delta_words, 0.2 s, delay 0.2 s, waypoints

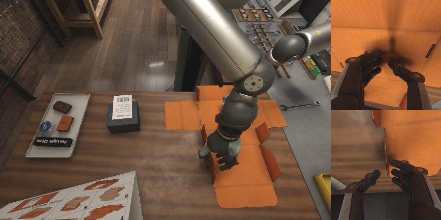R 172 523 121, 0 96 -27, 100 0 1, 24, tips 0 -21 144, 23 20 146, 0 20 146, -23 20 146. L 310 590 360, -15 97 -18, 99 15 -3, 14, tips 0 15 143, 23 -16 145, 0 -17 146, -23 -17 146. Base. Camera 612, 1 86 52, 100 -2 0

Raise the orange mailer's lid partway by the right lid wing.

R right 3 down 15 near 6 tipaway 0 close 1t500500500i500500500m500500500r500500500 L right 1 down 5 away 2 tipaway 0 open 5t500504502i500498501m500501500r500500500 B500500500
